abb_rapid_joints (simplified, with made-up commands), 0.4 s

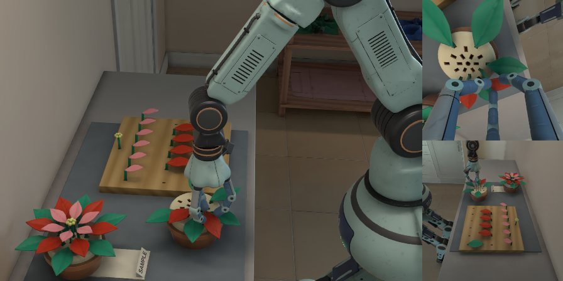R joints -13 17 120 4 35 -114, 375 107 125, -2 7 -100, -56 83 7, 21, tips 0 -11 139, 18 10 145, -20 13 146. Torso joints 254. Base. Camera 318 1021 976, 5 -81 -59, -100 -7 2
MoveAbsJ [-12.8,16.9,120.1,3.6,34.9,-114.5], v10, fine, tool0;
g_MoveTo 20.8;
Set_thumb [0.0,-10.7,139.2];
Set_index [18.3,10.3,145.1];
Set_middle [-19.7,12.9,145.8];
Set_torso [254.1];
Set_base [0.0,0.0,0.0];

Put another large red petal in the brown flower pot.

MoveAbsJ [-12.6,16.7,119.9,4.0,35.4,-114.9], v10, fine, tool0;
g_MoveTo 33.4;
Set_thumb [0.0,-24.8,146.3];
Set_index [21.2,12.2,146.0];
Set_middle [-21.5,12.6,146.8];
Set_base [-0.2,0.1,0.0];
